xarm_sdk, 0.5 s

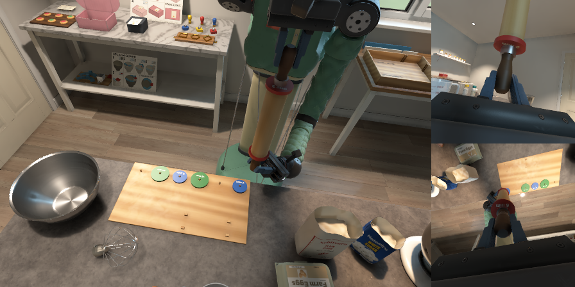R 700 63 566, -1 0 -100, 26 -97 0, 28. L 698 61 202, 64 -56 53, -66 -75 0, 28. Camera 1187 84 824, -63 -20 -75, -37 93 5
right.set_servo_cartesian([700.0, 63.2, 566.0, 179.9, 0.6, 14.8])
right.set_gripper_position(214)
left.set_servo_cartesian([698.4, 60.8, 201.8, 0.3, -57.7, 138.4])
left.set_gripper_position(215)

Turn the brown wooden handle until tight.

right.set_servo_cartesian([700.2, 63.3, 566.6, 179.1, -0.1, -49.0])
right.set_gripper_position(2)
left.set_servo_cartesian([698.3, 61.1, 203.6, 0.4, -57.2, 138.4])
left.set_gripper_position(0)
